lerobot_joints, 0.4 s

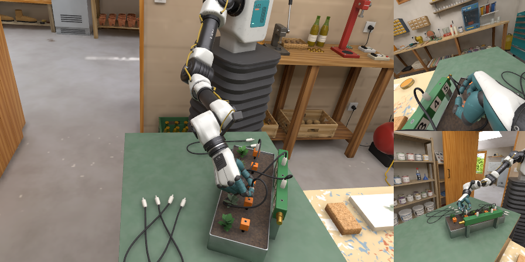R joints 31 36 59 56 -40 34, 635 -496 125, 54 55 -63, 72 -70 0, 2, tips 18 36 106, 18 59 108, 7 45 62, -11 44 55, -22 42 50. Torso joints 436. Base. Camera 1024 -1020 701, -66 52 -54, 57 82 9
{"j1.pos": 31.3, "j2.pos": 35.7, "j3.pos": 59.4, "j4.pos": 55.9, "j5.pos": -39.7, "j6.pos": 33.5, "grip.pos": 2, "thumb_x.pos": 18.3, "thumb_y.pos": 35.5, "thumb_z.pos": 105.8, "index_x.pos": 18.2, "index_y.pos": 59.1, "index_z.pos": 107.7, "middle_x.pos": 6.7, "middle_y.pos": 45.3, "middle_z.pos": 61.6, "ring_x.pos": -10.6, "ring_y.pos": 43.9, "ring_z.pos": 55.1, "little_x.pos": -22.2, "little_y.pos": 42.2, "little_z.pos": 49.7, "t1.pos": 435.7, "forward.pos": 0.0, "left.pos": 0.0, "turn_left.pos": 0.0}

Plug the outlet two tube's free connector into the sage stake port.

{"j1.pos": 29.6, "j2.pos": 34.7, "j3.pos": 59.3, "j4.pos": 55.6, "j5.pos": -34.8, "j6.pos": 29.9, "grip.pos": 0, "thumb_x.pos": 18.6, "thumb_y.pos": 45.5, "thumb_z.pos": 99.6, "index_x.pos": 19.7, "index_y.pos": 50.7, "index_z.pos": 103.2, "middle_x.pos": 6.7, "middle_y.pos": 45.3, "middle_z.pos": 62.0, "ring_x.pos": -10.8, "ring_y.pos": 44.2, "ring_z.pos": 54.9, "little_x.pos": -21.8, "little_y.pos": 42.2, "little_z.pos": 49.6, "t1.pos": 435.7, "forward.pos": 0.1, "left.pos": 0.0, "turn_left.pos": 0.0}
